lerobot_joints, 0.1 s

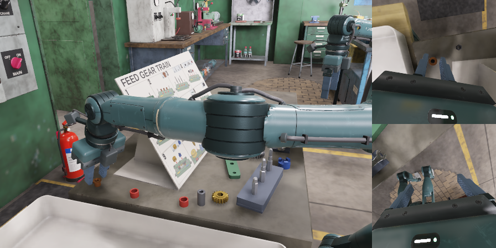R joints 122 73 -99 137 -67 98 -115, 288 -260 988, 0 0 -100, 0 -100 0, 110. L joints 99 49 -111 56 -78 60 3, 642 441 888, 38 -1 -93, -4 -100 0, 29. Torso joints 314. Base. Camera 93 777 1274, 57 -72 -39, -79 -61 -2
{"right_j1.pos": 122.3, "right_j2.pos": 72.8, "right_j3.pos": -98.7, "right_j4.pos": 136.6, "right_j5.pos": -67.3, "right_j6.pos": 98.3, "right_j7.pos": -115.3, "right_grip.pos": 100, "left_j1.pos": 99.4, "left_j2.pos": 49.1, "left_j3.pos": -111.1, "left_j4.pos": 56.3, "left_j5.pos": -78.3, "left_j6.pos": 60.0, "left_j7.pos": 3.1, "left_grip.pos": 27, "t1.pos": 314.3, "forward.pos": 0.0, "left.pos": 0.0, "turn_left.pos": 0.0}

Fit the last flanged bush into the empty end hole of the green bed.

{"right_j1.pos": 122.2, "right_j2.pos": 72.8, "right_j3.pos": -98.7, "right_j4.pos": 136.6, "right_j5.pos": -67.3, "right_j6.pos": 98.3, "right_j7.pos": -115.3, "right_grip.pos": 100, "left_j1.pos": 99.4, "left_j2.pos": 49.1, "left_j3.pos": -111.1, "left_j4.pos": 56.3, "left_j5.pos": -78.3, "left_j6.pos": 60.0, "left_j7.pos": 3.1, "left_grip.pos": 0, "t1.pos": 314.2, "forward.pos": 0.0, "left.pos": -0.1, "turn_left.pos": 0.0}
